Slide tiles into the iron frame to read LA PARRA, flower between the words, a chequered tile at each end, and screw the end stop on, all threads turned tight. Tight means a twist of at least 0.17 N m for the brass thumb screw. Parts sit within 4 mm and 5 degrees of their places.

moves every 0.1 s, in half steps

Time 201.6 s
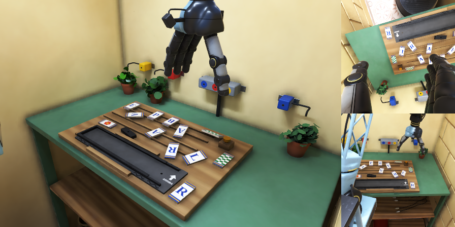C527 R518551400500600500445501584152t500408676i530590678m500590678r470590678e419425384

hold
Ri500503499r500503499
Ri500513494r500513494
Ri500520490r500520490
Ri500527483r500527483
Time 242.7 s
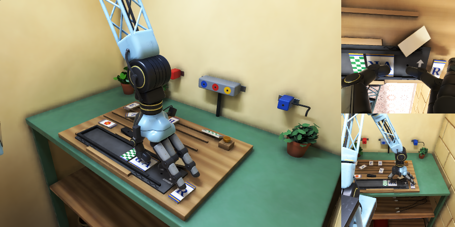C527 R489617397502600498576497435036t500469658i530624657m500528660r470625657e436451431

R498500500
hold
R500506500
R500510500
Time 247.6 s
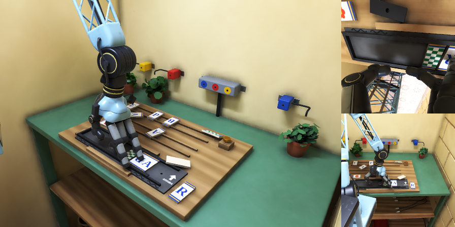C527 R449614420478598500576517437035t500470658i530624657m500528660r470625657e414446443

R516500487
R523500481
R532500474i500501499
R538500466
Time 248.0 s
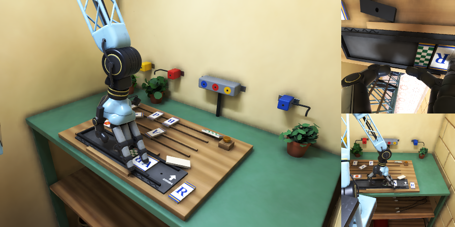C527 R454614416478598500575517437035t500470658i530625657m500528660r470625657e417446442

R544500465
R542500465
R535500471e526514497
R528500476
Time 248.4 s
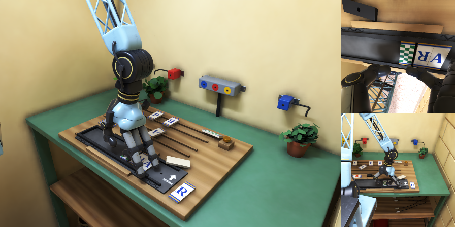C527 R462614409478598501575518437035t500470658i530625656m500528660r470625657e424449440

R519500484i500499501
R512500489
hold
hold
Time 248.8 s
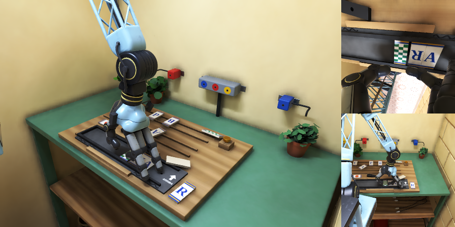C527 R464614408478598500575517437035t500470658i530624657m500528660r470625657e426450440

hold
R498494502
R495488505
R484486513
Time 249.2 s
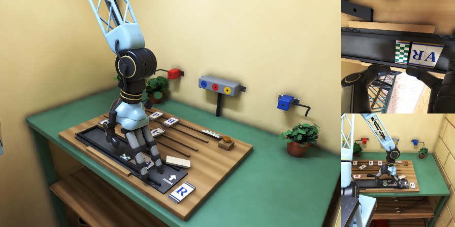C527 R463613408478598500575517437035t500470658i530624657m500528660r470625657e425449439

R472490522
R458494535
R447496543
R445500543e456488515
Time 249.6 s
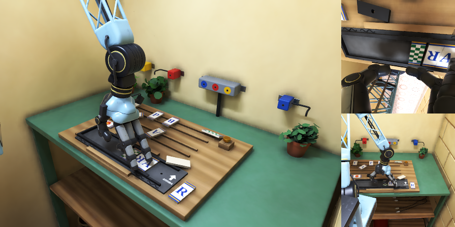C527 R454612416478598500575517437035t500470658i530624657m500528660r470625657e418445440

R449504540
R463508532
R477510519
R489512508
